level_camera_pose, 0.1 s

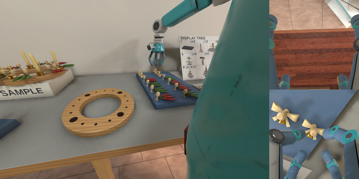R 150 140 634, 1 100 -1, 7 1 100, 40, tips 0 -27 123, 26 0 123, 0 26 123, -26 0 123. L -390 -103 -230, 0 100 0, 60 0 80, 126, tips 0 73 123, 73 0 123, 0 -73 123, -73 0 123. Base. Head -53 29. Camera 236, 0 48 88, 100 0 0
R537535409501600499507501600040t500500500i500500500m500500500r500500500 L402474193500600500560500580126t500500500i500500500m500500500r500500500 B500500500 E500500

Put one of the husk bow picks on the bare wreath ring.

R537536408501600499507501600037t500503500i498500500m500498500r502500500
